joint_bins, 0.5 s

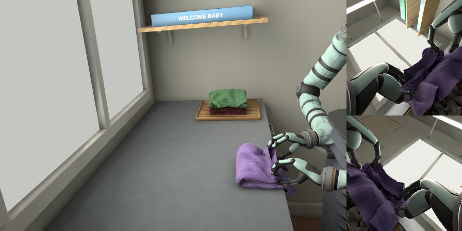R joints 33 31 -91 111 -41 -91 129, 355 -1 810, 75 27 -60, 57 21 80, 26, tips 13 20 105, 18 58 105, 4 58 105. L joints -18 31 -32 118 -104 -21 127, 356 147 810, 75 -27 -60, -57 21 -80, 26, tips 13 -20 105, 18 -58 105, 3 -59 105. Torso joints 250. Base. Camera 461 967 1290, 21 -92 -32, -98 -20 -9

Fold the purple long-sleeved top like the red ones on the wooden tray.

125 133 129 143 136 127 118 85 129 128 128 128 128 128 128 128 128 115 123 139 141 139 147 102 84 128 128 128 128 128 128 128 128 128 128 128 128 128
